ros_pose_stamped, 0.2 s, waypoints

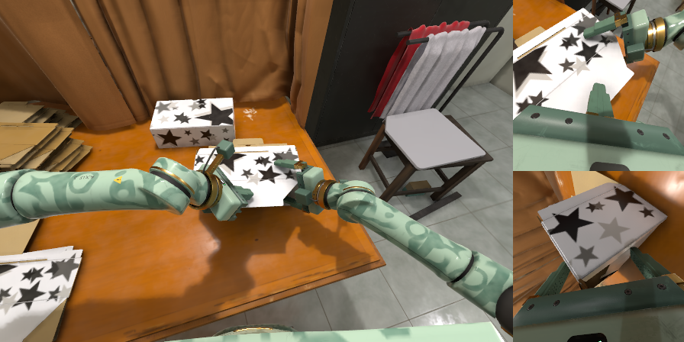R 489 -99 114, 62 62 -49, -47 -22 -86, 110. L 406 5 193, 37 -55 -75, -84 -55 -1, 0. Base. Head -3 53. Camera 130 -4 643, 60 -3 -80, -5 -100 0
right_pose: {position: {x: 0.4889, y: -0.0986, z: 0.1145}, orientation: {x: -0.765, y: 0.399, z: -0.151, w: 0.482}}
right_gripper: {position: 0.1100}
left_pose: {position: {x: 0.4065, y: 0.0047, z: 0.1930}, orientation: {x: 0.823, y: -0.445, z: 0.313, w: 0.164}}
left_gripper: {position: 0.0000}
base: {forward: 0.0000, left: 0.0000, turn_left: 0.000}
head: {pan: -0.051, tilt: 0.921}

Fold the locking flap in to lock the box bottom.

right_pose: {position: {x: 0.4892, y: -0.0990, z: 0.1103}, orientation: {x: -0.770, y: 0.398, z: -0.149, w: 0.475}}
left_pose: {position: {x: 0.4016, y: -0.0020, z: 0.1676}, orientation: {x: 0.828, y: -0.427, z: 0.325, w: 0.163}}
base: {forward: 0.0001, left: 0.0000, turn_left: 0.000}
